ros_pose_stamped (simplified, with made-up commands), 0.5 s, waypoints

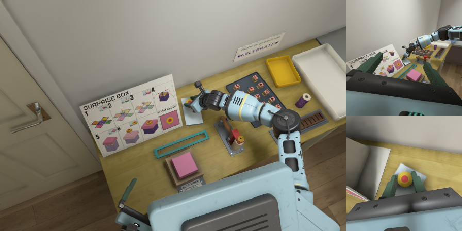R 664 -465 37, 61 5 -79, 8 -100 0, 39. L 419 -4 365, 38 -92 -11, -88 -33 -33, 110. Camera 267 72 1236, 30 -32 -90, -70 -71 2
right_pose: {position: {x: 0.6635, y: -0.4646, z: 0.0372}, orientation: {x: -0.945, y: -0.040, z: -0.325, w: 0.014}}
right_gripper: {position: 0.0388}
left_pose: {position: {x: 0.4190, y: -0.0035, z: 0.3652}, orientation: {x: 0.543, y: -0.512, z: 0.608, w: 0.270}}
left_gripper: {position: 0.1100}

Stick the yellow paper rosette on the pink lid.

right_pose: {position: {x: 0.5924, y: -0.4230, z: 0.0772}, orientation: {x: -0.945, y: -0.039, z: -0.326, w: 0.013}}
right_gripper: {position: 0.0358}
left_pose: {position: {x: 0.4187, y: -0.0034, z: 0.3654}, orientation: {x: 0.544, y: -0.512, z: 0.608, w: 0.270}}
